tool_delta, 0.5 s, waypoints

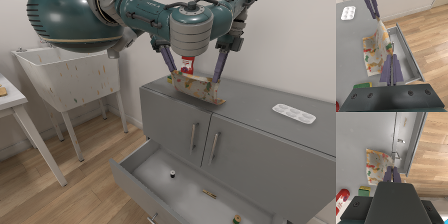R 169 183 505, -10 99 2, -60 -5 -80, 4. L 21 184 615, 39 73 -56, -80 -4 -60, 4. Camera 1114, 1 54 84, 100 -1 0

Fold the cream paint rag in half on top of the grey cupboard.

R501497507510501501496 L496493503501500499496
